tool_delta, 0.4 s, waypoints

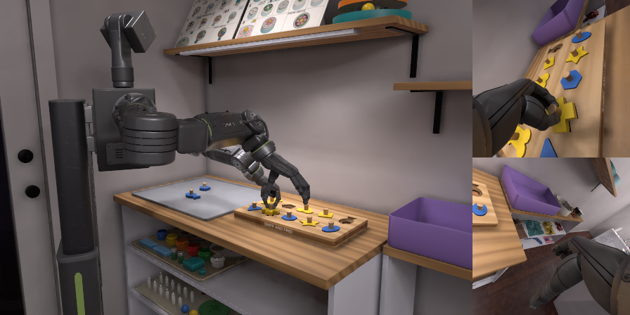R 119 262 889, 0 100 1, 98 0 -20, 81, tips 13 -10 103, 18 89 104, 3 90 105, -11 90 102, -24 88 86. L 123 416 1312, 0 100 0, -100 0 -7, 8, tips 12 -28 104, 20 -50 106, 5 -48 105, -9 -36 47, -18 -35 42. Base. Camera 480, 0 18 98, 100 1 0

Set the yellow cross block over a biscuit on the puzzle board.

L500500511500500499492t501490497i498509497m500503499r500500500l500500500 B500500500
